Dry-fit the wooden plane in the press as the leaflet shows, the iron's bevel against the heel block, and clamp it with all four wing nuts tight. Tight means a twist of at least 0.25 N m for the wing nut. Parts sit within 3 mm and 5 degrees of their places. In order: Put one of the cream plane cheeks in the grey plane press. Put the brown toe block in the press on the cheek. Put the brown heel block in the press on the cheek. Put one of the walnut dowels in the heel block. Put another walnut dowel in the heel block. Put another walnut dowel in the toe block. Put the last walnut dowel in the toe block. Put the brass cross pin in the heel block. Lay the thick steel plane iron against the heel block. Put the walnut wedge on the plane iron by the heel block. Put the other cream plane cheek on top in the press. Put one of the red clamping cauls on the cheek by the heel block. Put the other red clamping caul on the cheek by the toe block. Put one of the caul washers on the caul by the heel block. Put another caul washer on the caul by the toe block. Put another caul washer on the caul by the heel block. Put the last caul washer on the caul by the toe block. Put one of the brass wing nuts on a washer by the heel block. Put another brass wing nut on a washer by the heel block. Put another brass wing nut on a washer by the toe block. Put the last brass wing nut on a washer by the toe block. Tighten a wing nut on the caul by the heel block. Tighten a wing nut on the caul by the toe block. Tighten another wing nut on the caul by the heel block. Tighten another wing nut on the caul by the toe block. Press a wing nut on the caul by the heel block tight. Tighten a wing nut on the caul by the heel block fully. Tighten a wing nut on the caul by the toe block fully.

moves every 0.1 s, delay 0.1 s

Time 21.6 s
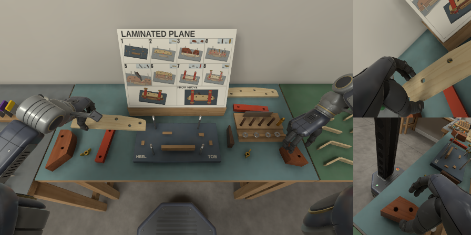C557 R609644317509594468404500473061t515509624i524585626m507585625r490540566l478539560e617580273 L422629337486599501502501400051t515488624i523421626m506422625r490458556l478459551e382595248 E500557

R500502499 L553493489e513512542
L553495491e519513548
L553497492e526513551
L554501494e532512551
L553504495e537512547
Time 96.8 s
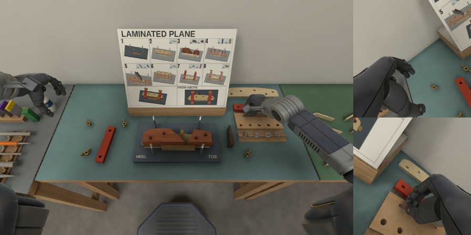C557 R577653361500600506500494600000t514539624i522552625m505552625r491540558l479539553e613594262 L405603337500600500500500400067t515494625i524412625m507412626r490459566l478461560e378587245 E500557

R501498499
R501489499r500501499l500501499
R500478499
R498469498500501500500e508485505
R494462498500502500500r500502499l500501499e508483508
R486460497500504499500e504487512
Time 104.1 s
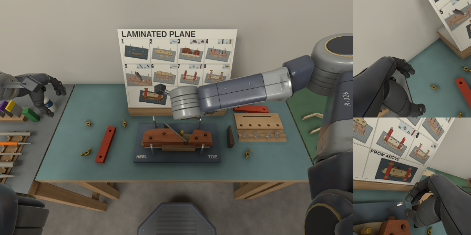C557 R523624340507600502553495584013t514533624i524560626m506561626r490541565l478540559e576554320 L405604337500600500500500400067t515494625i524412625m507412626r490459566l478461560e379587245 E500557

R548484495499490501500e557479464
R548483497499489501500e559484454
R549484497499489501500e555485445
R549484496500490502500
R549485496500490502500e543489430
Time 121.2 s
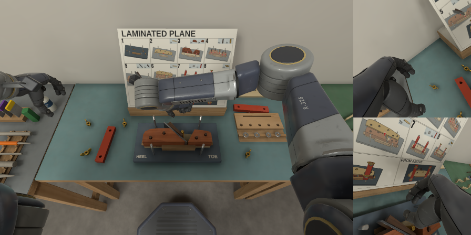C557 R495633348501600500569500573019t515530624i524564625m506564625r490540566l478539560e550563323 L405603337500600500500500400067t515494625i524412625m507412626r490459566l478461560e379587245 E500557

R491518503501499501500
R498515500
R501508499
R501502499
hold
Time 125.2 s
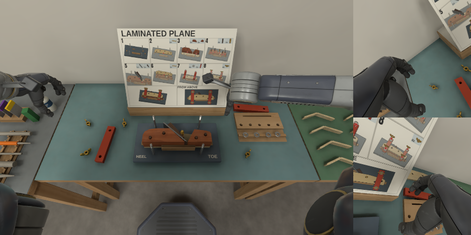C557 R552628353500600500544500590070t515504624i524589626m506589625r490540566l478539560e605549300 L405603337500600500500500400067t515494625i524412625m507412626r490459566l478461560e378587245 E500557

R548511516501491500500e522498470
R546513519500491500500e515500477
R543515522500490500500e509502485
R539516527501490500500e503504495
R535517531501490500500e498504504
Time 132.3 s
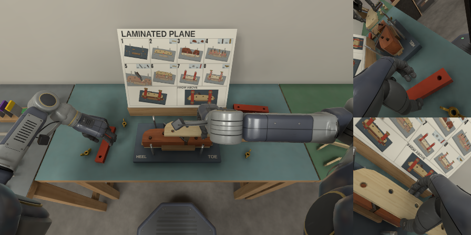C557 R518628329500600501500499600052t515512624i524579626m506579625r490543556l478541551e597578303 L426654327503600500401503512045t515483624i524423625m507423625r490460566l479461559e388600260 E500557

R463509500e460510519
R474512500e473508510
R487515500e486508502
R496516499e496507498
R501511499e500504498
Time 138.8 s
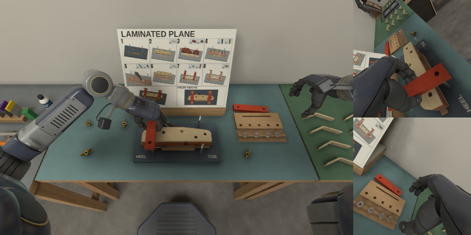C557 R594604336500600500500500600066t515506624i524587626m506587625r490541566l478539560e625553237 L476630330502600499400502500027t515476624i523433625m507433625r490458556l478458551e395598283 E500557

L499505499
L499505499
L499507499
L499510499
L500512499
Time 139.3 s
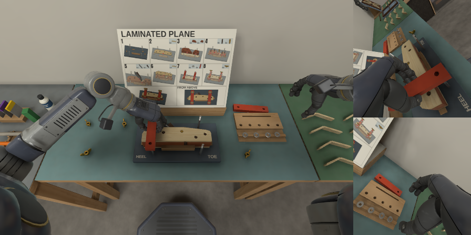C557 R594604336500600500500500600066t515506624i524587626m506587625r490541566l478539560e625553237 L476633330502600498400502500027t515476624i523433625m507433625r490458556l478458551e395599282 E500557

L500511499
L499509499
L499506499
hold
hold
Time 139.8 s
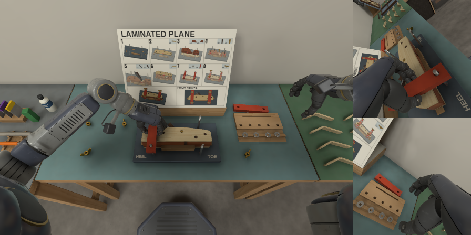C557 R594604336500600500500500600066t515506624i524587626m506587625r490541566l478539560e625553237 L476639330502600498400502500027t515476624i523434625m507433625r490458556l478458551e396602280 E500557

R499497501t500505500i500496500m500496500 Lt501489498i500505499m499505499r500499500
R498496505t500512500i500489500m500488500 L499499499t500496500i500502500m500502500
R496507512500501500500t500501500i500497500m500496500 L499498499t500501500i500499500m500499500r500501500
R494521519500502500500t500505500i500498500m500498500l500500499 L499497499t500502500i500498500m500498500r500501500
R492531525501502500500i500496500m500497500l501500500e502515531 L499490499t500503500i500497500m500497500e496494504
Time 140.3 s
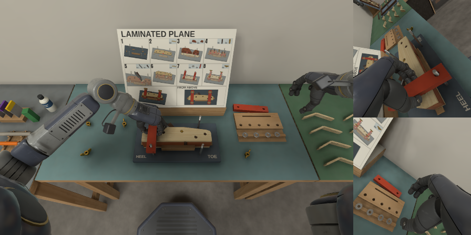C557 R593606340500600500501500600053t515512624i524580626m506580625r490541566l478539560e626555244 L476639330502600498400502500030t515477625i524432626m507432625r490458556l478458551e396602281 E500557

R491537528501502500500i500495500e500519533 L498483499500498500500t500504500i500496500m500496500e494491505
R491539529501502500500t500504500i500495500e497524534 L491484500500494500500t500504500i500494500m500494500r500500503l500502503
R491539529502502500500t500504500e494527533 L483486500500490500500r500501503l501503505
R491539528502503499500t501509499i499496499m500496499r500500498l500500498e492527531 L476486500500486500500r500501507l500501503
R492539527501503499500t500501500i500498500m500499500r499500500l499500500e489527531 L472485501501483500500l501502503
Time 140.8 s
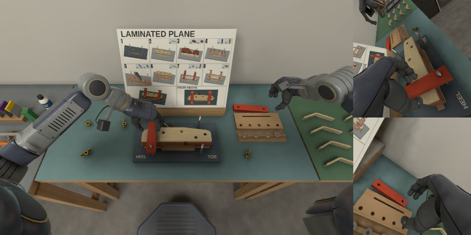C557 R589625355499600501505499600044t515517624i524576626m506576625r490541566l479539560e624565258 L473632330502600498400501491040t515482625i524426626m506426625r490459558l478460553e393599279 E500557

R492539528501502500500i500501500r500500501e487527530 L470485502501482500500i500499500m500499500l501501503
R492539527501502500500i500502500l500500501e485526528 L471486502500482500500r500500502
R493534522502502500500i500501500m500501500r500500501e485523523 L471487502500482501500r500500502
R495528517502502500500e487518517 L471487502500482501500r500500502l500500502
R498522509 L471486501500482500500
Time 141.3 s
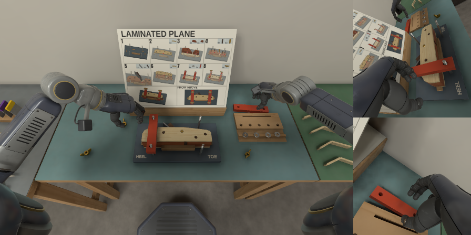C557 R585646370500600502509498600042t515518624i524575625m506575625r490540566l479539559e618578273 L457624332502600500409501459042t515482625i524425626m506425625r490460564l479461558e387598266 E500557

R499517502 L470486501500482500500
R500509499 L470487501500482501500
L471487501500483501500
L471487502500483500500
L471488502500482500500
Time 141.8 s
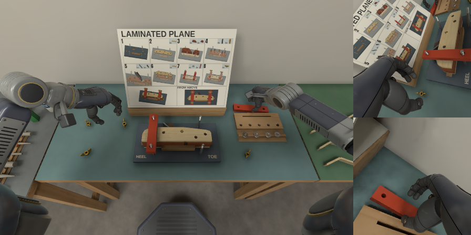C557 R585654373500600503510497599042t515518624i524575625m506575625r490540566l479539559e615583276 L441617333501600500428501430042t515482625i524425626m506424625r490460566l479461559e384597256 E500557

L471488502500482501500e495493490
L471488501500482501500e494492491
L471487501500482500500e495493492
L471488502500482500500
L471488502500482501500
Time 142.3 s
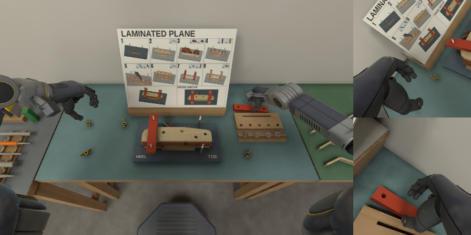C557 R585654373500600503510497599042t515518624i524575625m506575625r490540566l479539559e615583276 L425610335501600500456501410042t515482625i524425626m506424625r490460566l479461559e382594249 E500557

L471489502500482501500
L471489502500482500500
L472490501500483500500
L477493501499486501500
L484496501500489501500e497493501
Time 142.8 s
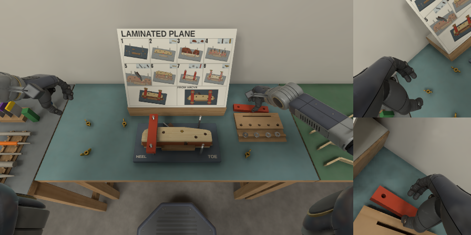C557 R585654373500600503510497599042t515518624i524575625m506575625r490540566l479539559e615583276 L409604336501600501489501401042t515482625i524425626m506424625r490460566l479461559e381591247 E500557

L492498500e498495499
L497499499500499500500
L500500499
hold
hold
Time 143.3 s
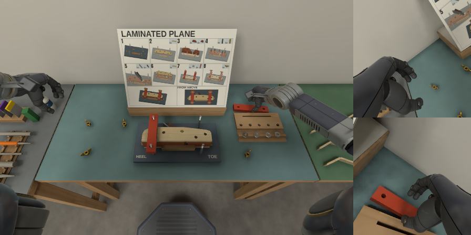C557 R585654373500600503510497599042t515518624i524575625m506575625r490540566l479539559e615583276 L404603337500600500499500400042t515482625i524425626m506424625r490460566l479461559e380589246 E500557

hold
hold
R501499500 L501499499
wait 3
R499504499
R499508499
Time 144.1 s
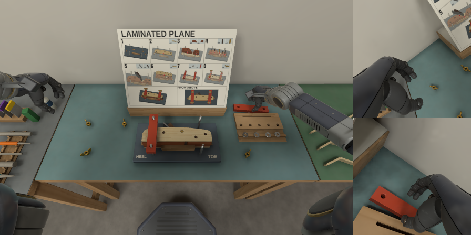C557 R585654373500600503510497599042t515518624i524575625m506575625r490540566l479539559e615583276 L404603337500600500499500400042t515482625i524425626m506424625r490460566l479461559e380589246 E500557

R499507499
R500505500
R501503502
R501502504t500501500
R502502506 L501500499
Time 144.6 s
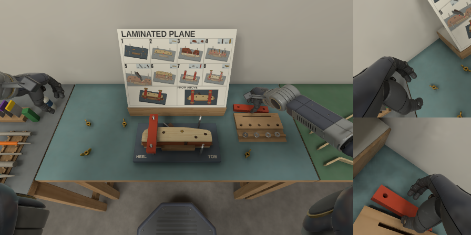C557 R585657374500600503510497599043t515517624i524575625m506575625r490540566l479539559e614585277 L404603337500600500499500400042t515482625i524425626m506424625r490460566l479461559e380589247 E500557

R502503507
R501506504t501503500
R500508499t500502500
R499505497t500501500
hold
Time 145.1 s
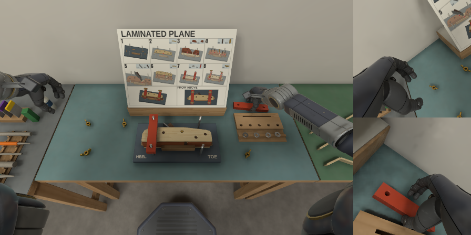C557 R585660376500600503510497599042t515518624i524575625m506575625r490540566l479539559e612586278 L404603337500600500499500400042t515482625i524425626m506424625r490460566l479461559e380590246 E500557

hold
hold
R501500499t500504500i500496500m500496500
R501501499t500505500i500495500m500495500
Rt500505500i500495500
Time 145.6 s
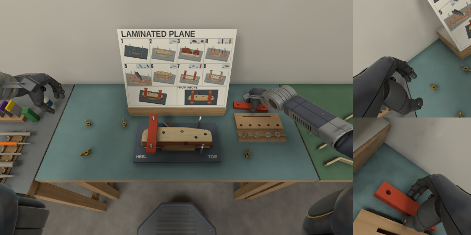C557 R585660376500600503510497599039t515520625i524573625m506574625r490540566l479539559e612586278 L404603337500600500499500400042t515482625i524425626m506424625r490460566l479461559e380590246 E500557

Rt500505500i500495500m500495500
Rt500505500i500495500m500495500
Rt500505500i500495500m500495500
Rt500501500i500499500m500495500
Rt500505499i500498500m500499500
Rt501511498i499496499m500498499r500500498l500500499
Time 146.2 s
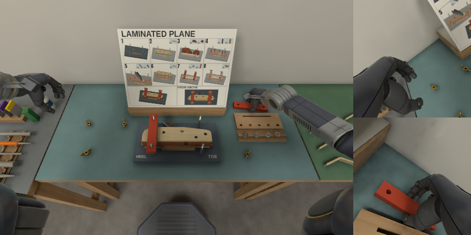C557 R585660376500600503510497599029t515522625i524567626m506566626r490540566l479539559e612586278 L404603337500600500499500400042t515482625i524425626m506424625r490460566l479461559e380590246 E500557

R500500499t501517496i499493498m500496498r500500497l501500497
R500494499t501517496m500494498e502494502
R499487497500499500500t501517496i499491498m500492497r500500497
R497483490500495499500r500500497l501500498
R494483483500491500500m499492497l500500498
R490484477500487500500r500500497l500500498
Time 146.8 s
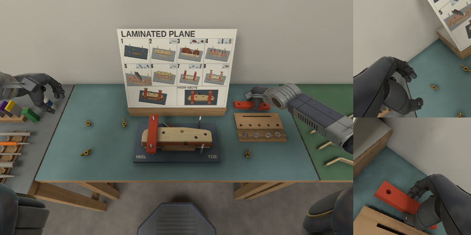C557 R584655373500600503505497600027t515524625i524566626m507567625r490540562l479539556e614583277 L404603337500600500499500400042t515482625i524425626m506424625r490460566l479461559e380590246 E500557

R488485473500483500500t502516496l500500498
R486486471500482500500e513478484
R484486472500483500500r500501497l500501498e511477488
R483487474500483501500
R482487475500482501500
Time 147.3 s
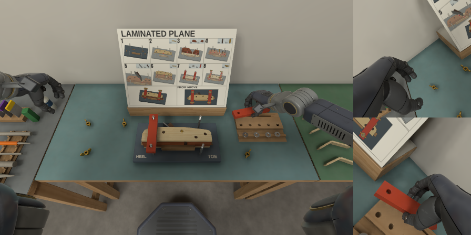C557 R576647359500600503474497597027t515524625i524566626m506566625r490541558l479540553e621573268 L404603337500600500499500400042t515482625i524425626m506424625r490460566l479461559e380589246 E500557

R481487476499482500500r500501499l500501499
R479488476499482500500
R478488477500483500500
R478489479500483500500r499501499l500501499
R477489480499482501500
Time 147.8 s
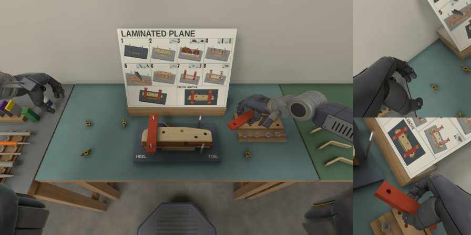C557 R565640346499600503444497582027t515524625i524566626m506566625r490542557l478541552e624564264 L404603337500600500499500400042t515482625i524425626m506424625r490460566l479461559e380589246 E500557

R476489481500482501500e500495502
R475489483500483500500e500497504
R474489484500483500500e498500508
R474489485499482500500
R473489486500482500500
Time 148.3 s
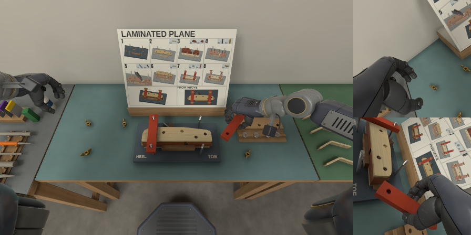C557 R551635337498600502419497559027t515524625i524566626m506566625r490542556l478542551e624563265 L404603337500600500499500400042t515482625i524425626m506424625r490460566l479461559e380590246 E500557

R472490487500483500500
R472490489500483500500
R471491491500483500500e492501524
R471491492499483501500e489502527
R471491493499482500500e488502528
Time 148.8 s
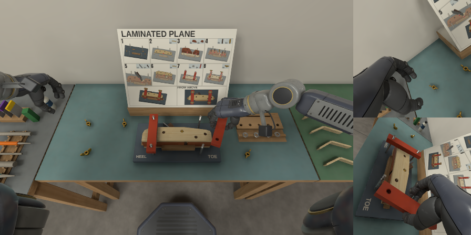C557 R536630331498600501404497529027t515524625i524566626m506566625r490542556l478542551e621563275 L404603337500600500499500400042t515482625i524425626m506424625r490460566l479461559e380590246 E500557

R471491495500483500500e486501529
R473493496500485500500
R478496498500488501500
R487504498500493501500
R496510499500497500500
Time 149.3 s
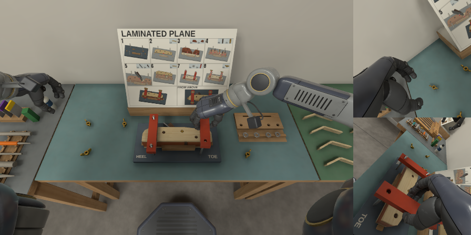C557 R522627329497600500400497502027t515524625i524566626m506566625r490542556l478542551e614565289 L405603337500600500499500400042t515482625i524425626m506424625r490460566l479461559e380589246 E500557

R500508499
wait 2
R500499499
hold
R500500499500499501500
R500501500499498501500
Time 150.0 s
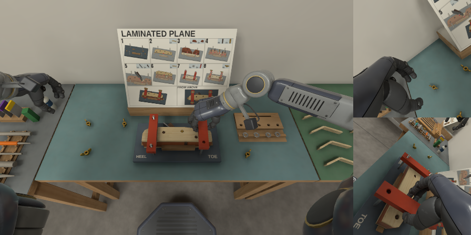C557 R521629329497600500400497500027t515524625i524566626m506566625r490542556l478542551e612567290 L404603337500600500499500400042t515482625i524425626m506424625r490460566l479461559e380589246 E500557

R501503500
R501504499
R501504499
R501505499
R500508499e498502502
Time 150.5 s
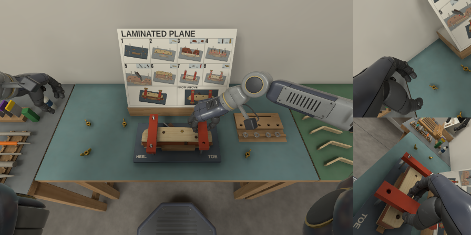C557 R521631329496600499400496498027t515524625i524566626m506566625r490542556l478542551e612569290 L404603337500600500499500400042t515482625i524425626m506424625r490460566l479461559e380589246 E500557

R500510499e498502502
R500511499
R501511498
R501509498
R501506499
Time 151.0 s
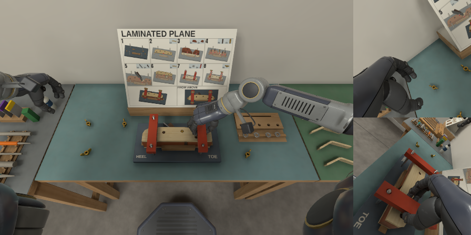C557 R521637329496600499400496498027t515524625i524566626m506566625r490542556l478542551e611571290 L404603337500600500499500400042t515482625i524425626m506424625r490460566l479461559e380590246 E500557

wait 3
Rt501508499i499495499m500496499
R500499499t499500500i500499500m500499500
R500498499t500498500i500502500m500502500
R501496499t500498500i500503500m500503500
R503486499t500497500i500504500m500504500
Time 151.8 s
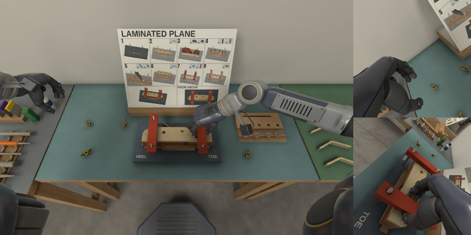C557 R521638329496600499400496499030t515522625i524567626m506567626r490542556l478542551e611572290 L405603337500600500499500400042t515482625i524425626m506424625r490460566l479461559e380590246 E500557

R505477500500502500500t500494500i500508500m500507500r500499502l500499501
R512479501500506500500t500496500r501497503l501498505e509484492
R520485501500510500500i500504500r500499506l500499503
R528493502500514499500r500499504l501498505
R533500504500517499500t500501500r500500503l501499504
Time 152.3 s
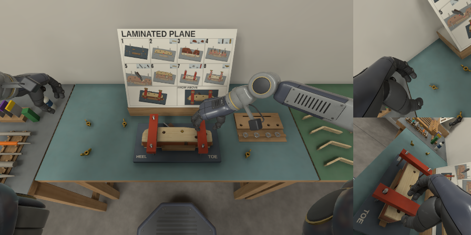C557 R526630330496600499400497507043t515518625i524576626m506575625r490540559l478540554e615566286 L405603337500600500499500400042t515482625i524425626m506424625r490460566l479461559e380590246 E500557

R535506504500518499500r500500502l501499504e514498470
R536510504500518499500r500500502e512497471
R536513504500518499500r500500502l500500502e510498472
R535515504500518499500r500500502e508500474
R535517504500518499500r500500502e506502476
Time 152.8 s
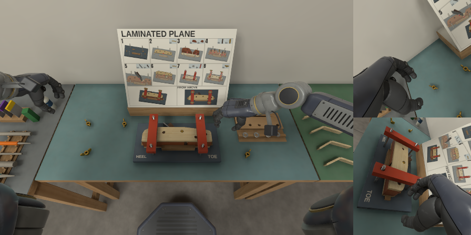C557 R545633333498600500408498540042t515518625i524576626m506575625r490540564l479539559e622565270 L404603337500600500499500400042t515482625i524425626m506424625r490460566l479461559e380590246 E500557

R535518504500518499500e504502479
R535520504500518499500r500500501e503503481
R535521504500517499500e501505485
R530520503500515499500e501505487
R523518502500512499500e500506491
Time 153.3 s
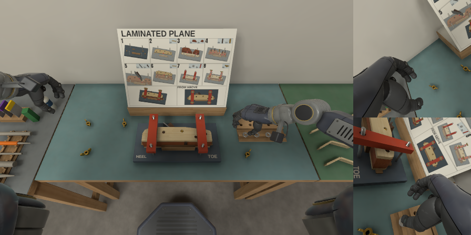C557 R564644336499600500427499569042t515518625i524576626m506575625r490540566l479539560e625566258 L404603337500600500499500400042t515482625i524425626m506424625r490460566l479461559e380589247 E500557

R514517501500507499500e499507497
R505515501e498509501
R501509500e499505502
R500502499e500500501
Re500500500
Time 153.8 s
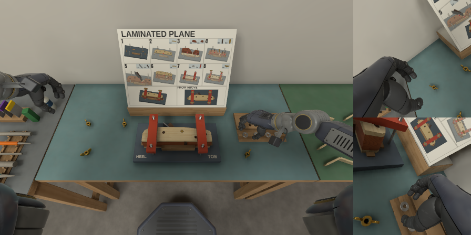C557 R571653337500600500436500577042t515518625i524576626m506575625r490540566l479539560e624570256 L404603337500600500499500400042t515482625i524425626m506424625r490460566l479461559e380590246 E500557

hold
R500500499t500506500i500494500m500496500
R500505499m500495500
R500511499m500495500
R500513499t501504499i500496499
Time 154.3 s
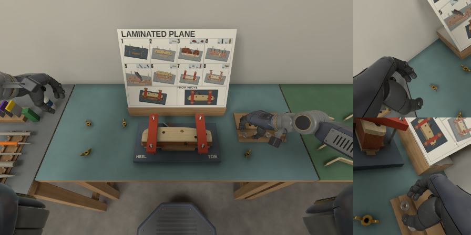C557 R571654337500600500436500577034t515522625i524571626m506572625r490540566l479539560e624571256 L404603337500600500499500400042t515482625i524425626m506424625r490460566l479461559e380590246 E500557

R500512499t500501500i500499500
R500507499m500499500
Rt500499500i500502500
hold
Ri500503500
